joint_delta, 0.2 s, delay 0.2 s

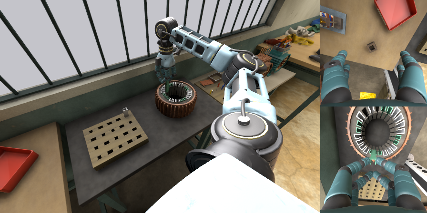R joints 70 79 -57 88 -94 104 14, 446 -487 214, -1 1 -100, -99 11 1, 9, tips 18 -14 131, 19 12 130, -19 4 130, -19 -7 130. L joints 119 52 -108 86 -73 97 -57, 510 294 287, 0 0 -100, 0 -100 0, 112, tips 19 66 131, 19 -66 131, -19 -66 131, -19 66 131. Torso joints 651. Base. Head -49 46. Camera 106 -61 592, 45 -52 -72, -75 -66 0

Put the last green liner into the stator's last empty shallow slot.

R504516508314450501251491t500508497i500487494m500486493r500513494 L500499500499500500500500 B500500500 E501500
